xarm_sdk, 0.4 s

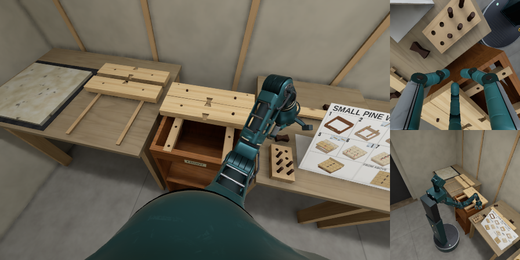R 464 -331 154, 0 0 -100, -8 100 0, 26, tips 0 -21 152, 19 11 152, -18 11 152. Base. Camera 100 -4 698, 58 -3 -81, -6 -100 0
arm.set_servo_cartesian([464.5, -330.5, 154.3, 180.0, 0.1, -175.7])
arm.set_gripper_position(149)
arm.move_thumb(0.0, -21.0, 152.4)
arm.move_index(18.6, 10.8, 152.2)
arm.move_middle(-18.5, 10.7, 152.4)
base.move(0.0, 0.0, 0.0)

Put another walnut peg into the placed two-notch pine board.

arm.set_servo_cartesian([451.2, -345.3, 145.7, 180.0, -0.1, -179.6])
arm.set_gripper_position(150)
arm.move_thumb(0.0, -20.8, 152.5)
arm.move_index(18.5, 11.1, 152.2)
arm.move_middle(-18.4, 10.2, 151.9)
base.move(0.1, 0.0, 0.0)
